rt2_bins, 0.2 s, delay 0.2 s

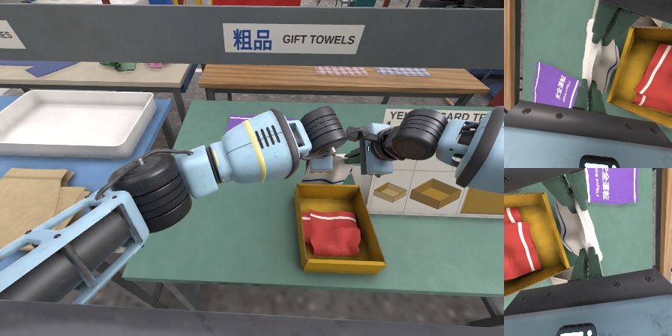R 582 -241 954, 51 20 -84, 85 0 52, 4. L 584 -158 954, 51 -23 -83, -85 -1 -52, 4. Base. Camera 143 4 1396, 66 3 -75, 5 -100 0

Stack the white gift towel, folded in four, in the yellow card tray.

0 117 128 124 128 128 128 255 117 127 123 128 130 128 255 128 128 128
